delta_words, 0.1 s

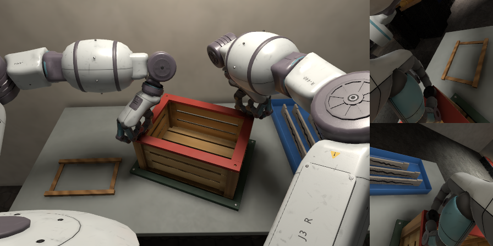R 211 577 606, -1 100 0, 79 0 -62, 12, tips 25 35 134, 27 79 135, 9 55 78. L -174 579 518, 0 100 -1, 68 1 73, 12, tips 25 -35 133, 27 -79 135, 9 -56 78. Base. Camera 764, -2 71 71, 100 3 0

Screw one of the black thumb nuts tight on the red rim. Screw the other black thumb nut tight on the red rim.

R right 1 up 1 ccw 9 open 1t500498500i500500500m500500500 L up 2 away 1 ccw 9 open 1t500500500i500501500m500500500 B500500500
